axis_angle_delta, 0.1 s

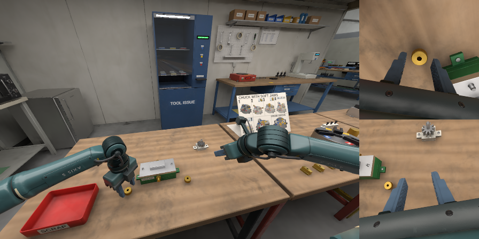R 441 -265 167, 66 14 -74, 20 -98 0, 44. L 457 126 36, -1 0 -100, 81 -59 -1, 44. Base. Camera 118 -19 506, 87 -18 -46, -21 -98 0

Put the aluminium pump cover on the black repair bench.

right position: 1.0 4.9 -0.4; rotation: -0.21 0.21 -0.95 2.1
left position: -0.1 0.7 3.3; rotation: 0.48 -0.36 -0.80 0.9
base: 0.0 0.0 0.0
